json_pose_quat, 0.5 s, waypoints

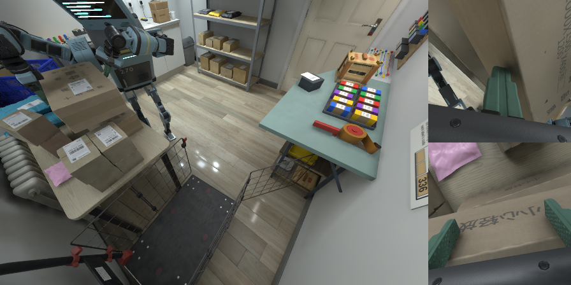R 488 -463 1095, -5 -7 -100, -99 -15 6, 104. L 443 -184 1102, -27 -56 -78, -37 -69 62, 0. Base. Camera 1452 -160 1490, -53 35 -77, 57 82 -2
{"right": {"position": [0.488, -0.463, 1.095], "rotation": [0.042, 0.759, -0.649, 0.006], "gripper": 0.104}, "left": {"position": [0.443, -0.184, 1.102], "rotation": [0.322, 0.917, -0.226, -0.065], "gripper": 0.000}, "base": [0.000, 0.000, 0.000]}

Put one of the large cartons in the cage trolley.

{"right": {"position": [0.488, -0.451, 1.101], "rotation": [0.041, 0.759, -0.649, 0.009]}, "left": {"position": [0.441, -0.194, 1.108], "rotation": [0.343, 0.910, -0.224, -0.056]}, "base": [0.022, 0.006, 0.010]}
